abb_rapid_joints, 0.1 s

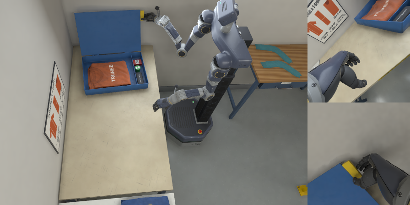R joints 8 26 13 111 -38 -79 107, 512 -471 1150, 87 -27 -42, -38 -90 -20, 31, tips 15 24 124, 21 70 125, 4 70 125, -12 71 122, -27 73 109. L joints -9 2 31 112 18 -81 -30, 431 269 927, 0 0 -100, -98 17 0, 63, tips 15 -8 125, 21 -86 126, 4 -85 126, -13 -86 122, -28 -88 109. Torso joints 676. Base. Camera 734 1174 2462, -14 -52 -84, -99 11 10
T_ROB_R: MoveAbsJ [8.2,26.3,12.7,110.6,-37.6,-79.2,106.8], vmax, fine, tool0;
T_ROB_R: g_MoveTo 30.6;
T_ROB_R: Set_thumb [14.9,24.3,124.3];
T_ROB_R: Set_index [21.0,69.5,125.3];
T_ROB_R: Set_middle [4.2,70.3,125.2];
T_ROB_R: Set_ring [-12.2,70.8,121.6];
T_ROB_R: Set_little [-27.1,73.1,109.2];
T_ROB_L: MoveAbsJ [-8.7,2.2,30.7,111.8,17.8,-81.4,-29.9], vmax, fine, tool0;
T_ROB_L: g_MoveTo 62.7;
T_ROB_L: Set_thumb [15.1,-7.9,124.7];
T_ROB_L: Set_index [20.8,-85.9,126.0];
T_ROB_L: Set_middle [4.1,-85.3,125.5];
T_ROB_L: Set_ring [-12.8,-86.2,121.6];
T_ROB_L: Set_little [-27.5,-88.5,109.1];
Set_torso [676.1];
Set_base [0.0,0.0,0.0];

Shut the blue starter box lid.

T_ROB_R: MoveAbsJ [8.0,27.5,12.5,108.7,-38.2,-78.8,107.4], vmax, fine, tool0;
T_ROB_R: g_MoveTo 30.7;
T_ROB_R: Set_thumb [14.7,24.2,124.3];
T_ROB_R: Set_index [21.0,69.6,125.3];
T_ROB_R: Set_middle [4.3,70.2,125.3];
T_ROB_R: Set_ring [-12.2,71.0,121.7];
T_ROB_R: Set_little [-27.1,72.9,109.1];
T_ROB_L: g_MoveTo 62.8;
T_ROB_L: Set_thumb [15.2,-7.4,124.7];
T_ROB_L: Set_index [20.8,-85.8,126.1];
T_ROB_L: Set_middle [4.2,-85.9,125.5];
T_ROB_L: Set_ring [-12.8,-86.4,121.6];
T_ROB_L: Set_little [-27.4,-88.0,109.1];
Set_base [-0.1,0.1,0.0];
